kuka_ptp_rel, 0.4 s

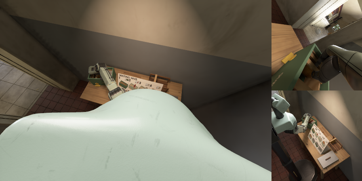R joints -46 33 52 30 -48 -76, 534 571 129, 36 14 -92, -21 98 6, 9, tips 19 37 149, 21 76 151, 8 54 76, -13 51 68. Torso joints 809. Base. Camera 88 15 966, 39 10 -91, 25 -97 0

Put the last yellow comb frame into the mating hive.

PTP_REL {A1 -0.07, A2 0.04, A3 0.32, A4 -0.23, A5 -0.29, A6 0.33}
GRIP(13.6)
SET_thumb({thumb_x -0.1, thumb_y -2.1, thumb_z -0.1})
SET_index({index_x -1.0, index_y 3.5, index_z 0.8})
